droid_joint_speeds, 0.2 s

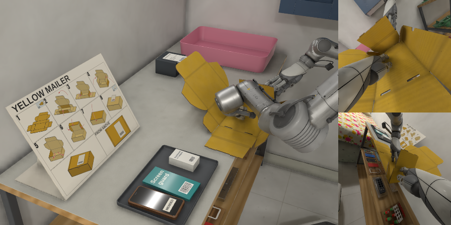R joints -17 12 -5 120 37 -71 -40, 394 -253 818, 3 4 -100, 71 70 5, 37, tips 30 105 101, 30 154 106, 5 162 114, -19 156 105. L joints 27 23 -56 85 62 -46 -41, 517 6 761, 1 -8 -100, -11 99 -8, 38, tips 31 -105 100, 29 -155 104, 5 -165 111, -19 -156 105. Torso joints 881. Base. Camera 210 1112 1512, 40 -75 -52, -87 -48 2

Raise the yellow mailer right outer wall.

[-0.01, 0.11, 0.11, 0.05, 0.13, -0.05, -0.02, 0.63, 0.000, 0.000, 0.000, -0.005, -0.009, 0.009, 0.000, 0.000, 0.000, 0.000, 0.000, 0.000, 0.00, 0.00, 0.00, 0.00, -0.01, 0.00, 0.00, 0.77, 0.000, 0.000, 0.000, 0.000, 0.000, 0.000, 0.000, 0.000, 0.000, 0.000, 0.000, 0.000, 0.000, 0.000, 0.000, 0.00]
